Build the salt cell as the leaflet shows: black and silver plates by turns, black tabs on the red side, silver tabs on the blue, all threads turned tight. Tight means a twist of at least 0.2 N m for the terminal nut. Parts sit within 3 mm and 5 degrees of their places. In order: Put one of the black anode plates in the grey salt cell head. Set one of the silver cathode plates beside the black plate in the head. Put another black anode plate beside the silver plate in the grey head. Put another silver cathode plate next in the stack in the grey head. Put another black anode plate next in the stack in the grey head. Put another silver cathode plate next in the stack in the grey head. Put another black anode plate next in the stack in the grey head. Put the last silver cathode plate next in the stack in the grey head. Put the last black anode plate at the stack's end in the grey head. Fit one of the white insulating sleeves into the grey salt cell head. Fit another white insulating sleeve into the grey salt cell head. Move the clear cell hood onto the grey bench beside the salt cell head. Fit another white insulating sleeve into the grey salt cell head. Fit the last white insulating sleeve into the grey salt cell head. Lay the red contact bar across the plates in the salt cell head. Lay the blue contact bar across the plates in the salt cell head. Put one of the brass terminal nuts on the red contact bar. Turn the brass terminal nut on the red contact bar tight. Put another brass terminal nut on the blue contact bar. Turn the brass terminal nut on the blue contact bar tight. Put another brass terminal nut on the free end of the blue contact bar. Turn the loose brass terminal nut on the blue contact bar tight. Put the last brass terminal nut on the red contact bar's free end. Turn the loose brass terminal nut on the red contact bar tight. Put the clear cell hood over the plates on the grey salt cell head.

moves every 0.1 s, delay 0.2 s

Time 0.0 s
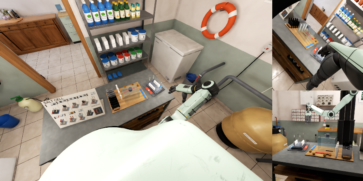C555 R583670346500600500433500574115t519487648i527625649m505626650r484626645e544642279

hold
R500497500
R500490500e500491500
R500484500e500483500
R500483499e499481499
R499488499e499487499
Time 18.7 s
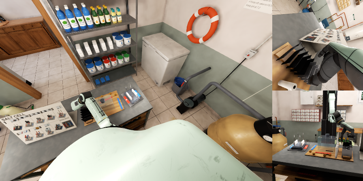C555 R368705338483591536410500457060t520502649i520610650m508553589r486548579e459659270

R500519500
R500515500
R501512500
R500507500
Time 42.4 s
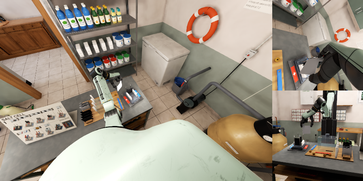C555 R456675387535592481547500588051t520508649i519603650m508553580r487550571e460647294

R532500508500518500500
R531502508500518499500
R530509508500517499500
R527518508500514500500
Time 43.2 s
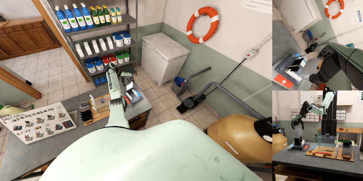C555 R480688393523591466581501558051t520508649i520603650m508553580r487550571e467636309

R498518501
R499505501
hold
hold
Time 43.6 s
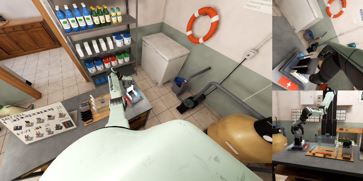C555 R480696394524591467581500559051t520508649i520603650m508553580r487550571e468636309

R500507499
R501514499
R501514499
R500510500
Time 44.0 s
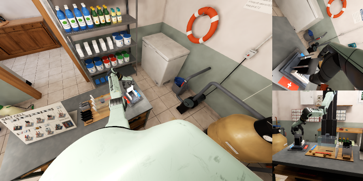C555 R480700394524591467581500559051t520508649i520603650m508553580r487550571e468636309

R500505500
R500501500
hold
hold
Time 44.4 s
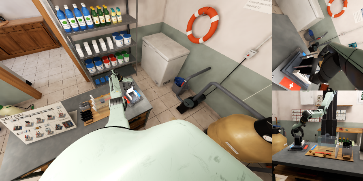C555 R480703394524591467581500559051t520508649i520603650m508553580r487550571e468636309

R499507501
R499514501
R499516502t501505500i499495500
R499514502t501504500i499496500
R499507501t500501500i500499500
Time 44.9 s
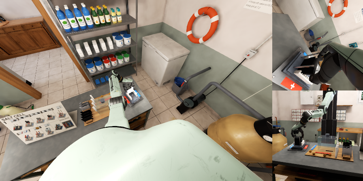C555 R480707394524591467581500559051t520508649i520603650m508553580r487550571e467633312

Rt499500500i501500500
Rt500499500i501501500
Rt500499500
Rt500499500i500501500
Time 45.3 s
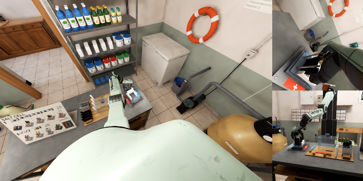C555 R480709394524591467581500559052t520508649i520604649m508553580r487550571e467632312

Rt500497500i500503500
Rt500494500i500507500m500500503r500499503
Rt500493500i500508500m500500506r500498505
Ri500505500m500500507r500499506
Rm500500506r500499505
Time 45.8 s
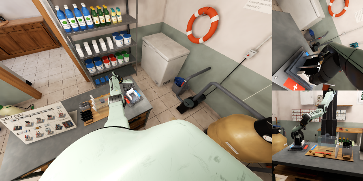C555 R480709394524591467581500559059t520503649i520610649m508553582r487550573e467632312

hold
Rr500500502
Rm500500501
Rr500500501
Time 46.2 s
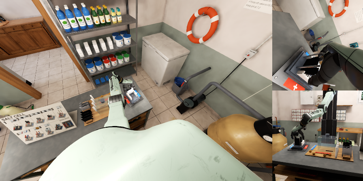C555 R480709394524592467581500559065t520499649i520613649m508553589r487549579e467632312

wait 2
R500485500500498500500
R500471500500496500500
R498470498500492500500
R496473496499488500500
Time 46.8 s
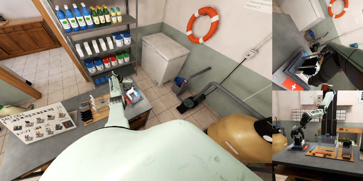C555 R480703395525592468579500561065t520499649i520613649m508553589r487548580e468636309

R493474495499485499500
R488474493500483499500
R483478489500482500500
R478482486499482500500
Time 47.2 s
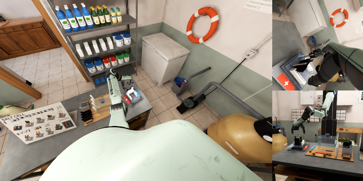C555 R477691393531592475564500577065t520499649i520613649m508553589r487548580e468645300

R474488485499482500500
R473494484500482500500
R472499484500482500500
R472500484499482500500
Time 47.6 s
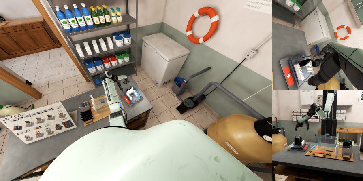C555 R466685387537592484540500592065t520499649i520613649m508553589r487548580e468652289

R473500483499482500500
R473501483500482500500
R473501484500482500500
R473501483500483500500
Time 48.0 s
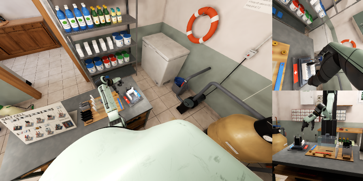C555 R454685380541591495513500599065t520499649i520613649m508553589r487548580e468658279

R473501483500483500500
R473501484499482501500
R473501484499482501500
R474501484500482500500
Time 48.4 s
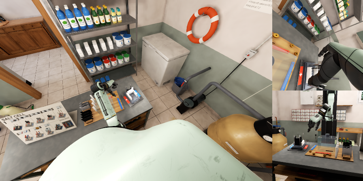C555 R443686374541591505488500599065t520499649i520613649m508553589r487548580e468661272

R474501483500482500500
R474501483499483501500
R473501484499483501500
R474501484500482500500
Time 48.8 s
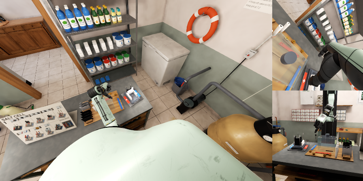C555 R431686367538591516461500592065t520499649i520613649m508553589r487548580e469663266

R474501484500482501500
R474501484500482501500
R474501484499482500500
R474501484499482500500
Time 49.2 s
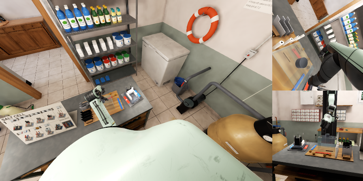C555 R418686359531591527435500576065t520499649i520613649m508553589r487548580e471665260

R475501485500483501500
R475501484500483501500
R474501484499482501500
R474501484499482501500
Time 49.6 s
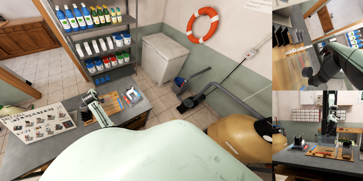C555 R406687352523591535417500555065t520499649i520613649m508553589r487548580e471665258

R475501485500482500500
R475501485500482500500
R474501485499482501500
R474500485499482501500
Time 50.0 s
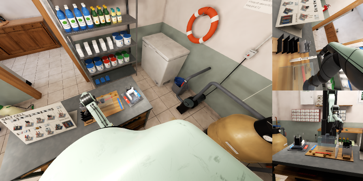C555 R394687345513591540405501530065t520499649i520613649m508553589r487548580e469665258

R475501485499482500500
R475502485500482500500
R475506486500482501500
R477510487499482501500
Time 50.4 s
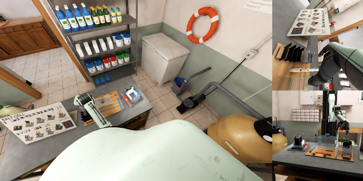C555 R382688339502591541400501502065t520499649i520613649m508553589r487548580e466664260

R480516488499483500500
R485523491499483500500
R490527494500482501500
R495528497500482501500
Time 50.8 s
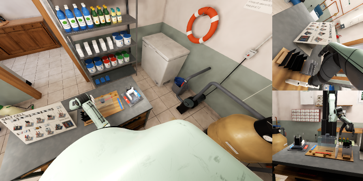C555 R372695333491591540403501475065t520499649i520613649m508553589r487548580e463663263

R499523499499486501500
hold
R500502500500499500500
hold
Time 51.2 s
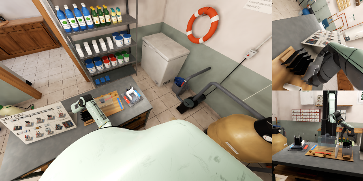C555 R371704332482591537410500457065t520499649i520613649m508553589r487548580e463662265

hold
R501509500t500502500i500497500
R501518500t500506501i500493501m500500498r500500498
R501522500t500502500i500497500m499500500r500500501
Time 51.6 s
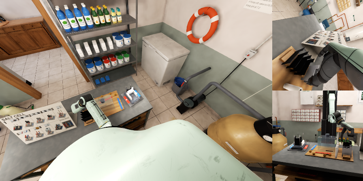C555 R371705332482591537410500457064t520499649i520612649m508553589r487548580e463662265

R500521500t500502500m500500501r500500501
R500518500m500500501r500500501
R500515499
R501509499
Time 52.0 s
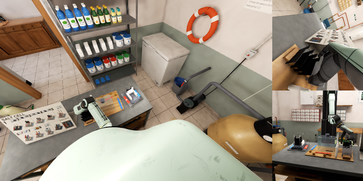C555 R371715332482591537410500457059t520503649i520609650m508553590r487548580e463662265

hold
hold
Rt500502500i500496500
Rt500505500i500493500
Ri500493500
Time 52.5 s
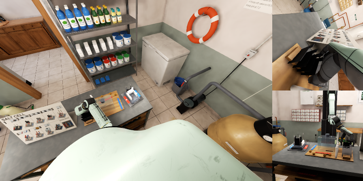C555 R371717332482591537410500457059t520503649i520609650m508553590r487548580e464662264

Rt500505500i500493500
Rt500501500i500497500
Rt500504500i500494500m500500498r500500498
Rt500505500m500500496r500500496
Rt500506500
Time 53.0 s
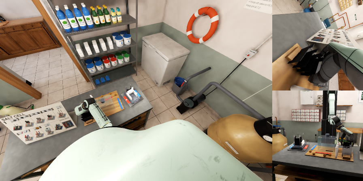C555 R371717332482591537410500457052t520506649i520602649m508553589r487548579e464662264

Rm500500496r500500496
Rm500500496
Ri500494500r500501497
R500499500
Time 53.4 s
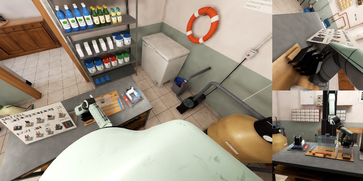C555 R371717332482591537410500457051t520507649i520602649m508553585r487549575e464662264

R500495500m500500498r500501498
R500490500t499506500
R500485500
R500481500m500500499
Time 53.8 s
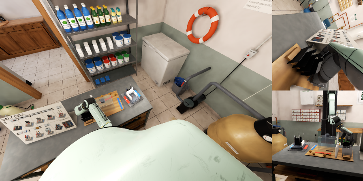C555 R371715332482591537410500457051t520507649i519602649m508553581r487550572e464662264

R500476500
R500471500501499501500
R500467500
R500463500
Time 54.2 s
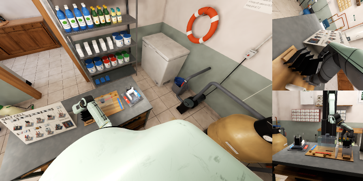C555 R371704332481591538410500456051t519507649i519602649m508553580r487550572e463662265

R500457500500499500500
R500453501501498501500
R503451503501498501500
R509452504500498501500
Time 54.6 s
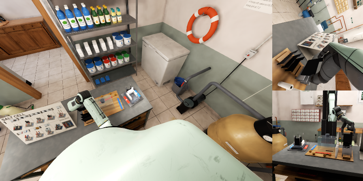C555 R371686332479590538411499455051t519507649i519602649m508553580r487550572e461661268

R519456510500498501500
R529465515501498500500
R538479520501499500500
R544492523501499500500
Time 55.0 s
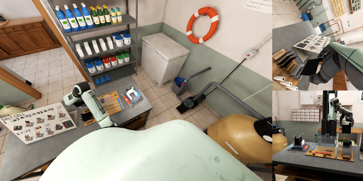C555 R379667336477589539412498452051t519507649i519602649m508553580r487550572e461658274

R547501524501498500500
R547506523501498500500
R546508523502499500500
R546508524502499499500
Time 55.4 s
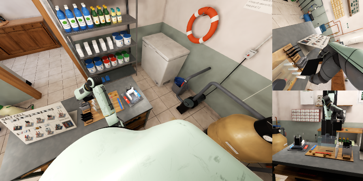C555 R398665346475588540414498450051t519507649i519602649m508553580r487550572e469659277

R546508523501499499500
R546508523501499499500
R546507524502498499500
R546507523502498499500
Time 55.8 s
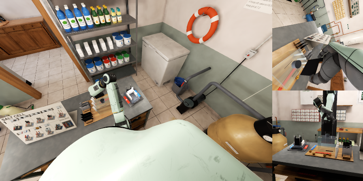C555 R419669356474587542415499448051t519507649i519602649m508553580r487550572e477659280

R546507523502499499500
R546507523501499498500
R546507523501499498500
R545507522502499499500
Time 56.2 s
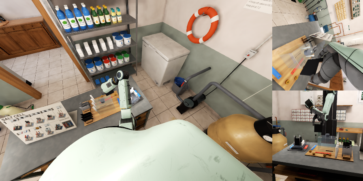C555 R439672367473586543416501445051t519507649i519602649m508553580r487550572e484657286

R545507522502499498500
R546507522502499498500
R545506523502499498500
R545507523501499498500
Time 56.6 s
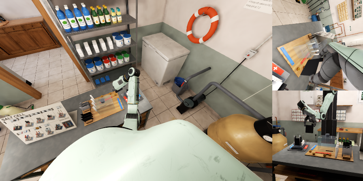C555 R460675377473585545418504444051t519507649i519602649m508553580r487550572e492653292

R543510523499499498500
R539514521497499497500
R526524517494499497500
R512533512493500498500
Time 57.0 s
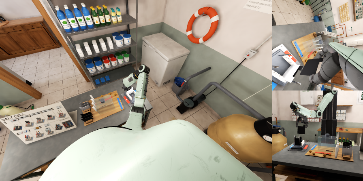C555 R477679386474586544419505442051t519507649i519602649m508553580r487550572e499647299

R503535507493501498500
R498530503495501498500
R497517501
R499505500499500499500
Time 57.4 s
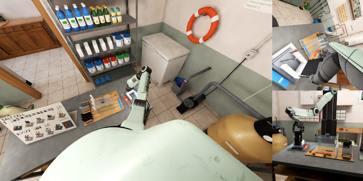C555 R482693390475591534419500441051t519507649i519602649m508553580r487550572e502639308

hold
hold
R499507500
R499514500
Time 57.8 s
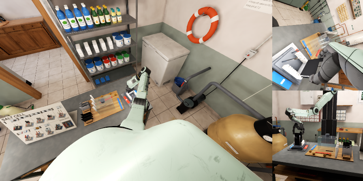C555 R482696390476592532419500441051t519507649i519602649m508553580r487550572e502637310

R500514500
R500511500501500500500
R500506500
hold
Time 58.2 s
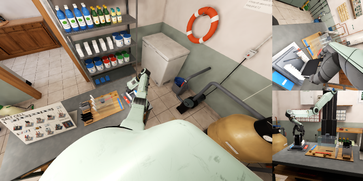C555 R482702391476591533419500441051t519507649i519602649m508553580r487550572e502637310

hold
R500507500
R500514500
R499515501
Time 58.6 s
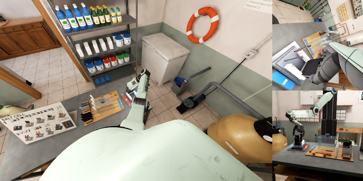C555 R482704391476591533419500441051t519507649i519602649m508553580r487550572e502637310

R499513501t501504500i501495500r500500499
R500507500t500501500i500498500r500500499
Rt500499500i500501500r500500501
Rr500500501
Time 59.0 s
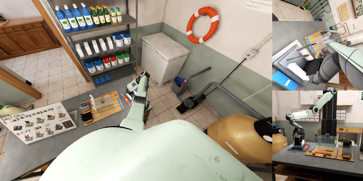C555 R482709391476591533419500441052t520507648i520602649m508553580r487550571e502635312

R500500500t500499500i500501500
Ri500501500
Rt500497500i500503500
Rt500494500i500508500m500500503r500499502
Rt500493500i500509500m500500506r500499505
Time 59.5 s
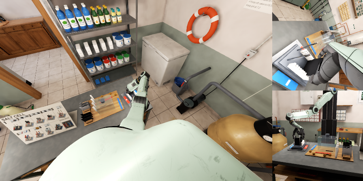C555 R482709391476591533419500441055t519505648i519604649m508553580r487550572e502635312

Rt500496500m500500507r500499506
Rt500499500i500502500m500500506
Rr500500503
Rm500500502
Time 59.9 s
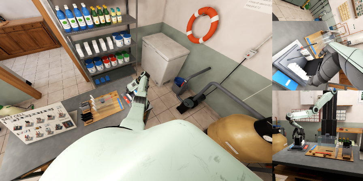C555 R482709391476591533419500441065t519499648i519613649m508553587r487548578e502635312

hold
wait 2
R500484500
R499468500
R495461498499501500500
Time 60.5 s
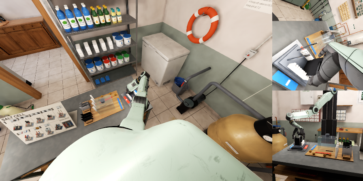C555 R482709391476591533419500441064t519499648i519613649m508552589r487549579e502635312

R488460496
R475467493499502499500
R462477490498502499500
R454490487498501500500
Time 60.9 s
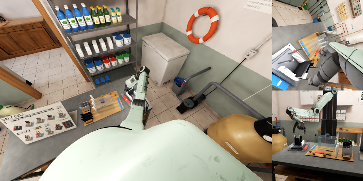C555 R476690389478592533418501443064t519499648i519613649m508552589r487549579e499640307

R451500487499501500500
R451506487499502500500
R452507486498502500500
R452508486498502500500
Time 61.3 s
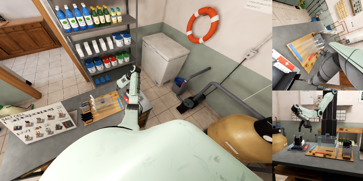C555 R456689383480593532416501445064t519499648i519613649m508552589r487549579e489646301

R452508486499502500500
R452507486499501500500
R452507487499501500500
R452507487499502500500
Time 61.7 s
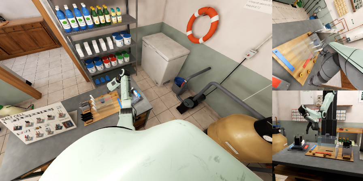C555 R434692377482594530415500448064t519499648i519613649m508552589r487549579e480650297

R453507486499502500500
R453507486499502500500
R452507487499502500500
R452507487499502500500
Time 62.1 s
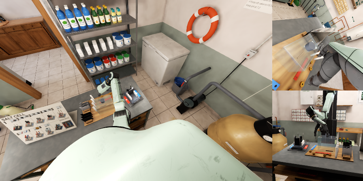C555 R413696371484595528413500450064t519499648i519613649m508552589r487549579e471650293

R452507486
R452507486499502500500
R453507487499502500500
R453506487499502500500
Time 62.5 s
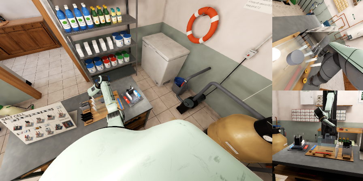C555 R391699365486595527412501453064t519499648i519613649m508552589r487549579e462649292

R455506487
R458506488500501500500
R461505489499502500500
R465504491
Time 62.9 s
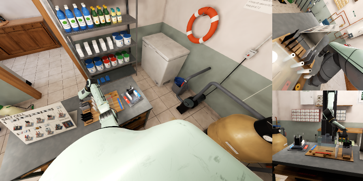C555 R374702360488596526411501455064t519499649i519613649m508552589r487549579e454646292

R471504493500501501500
R484502496
hold
R501499500
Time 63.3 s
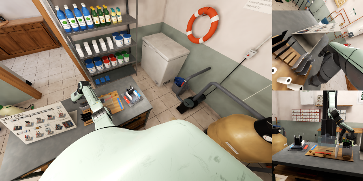C555 R359704356489596525410501457064t519499649i519613649m508553589r487549579e445641292

hold
R500501500t500503500i500497500
R499509500t500504501i500495501
R499518500t500506501i500493501m500500497r500500497
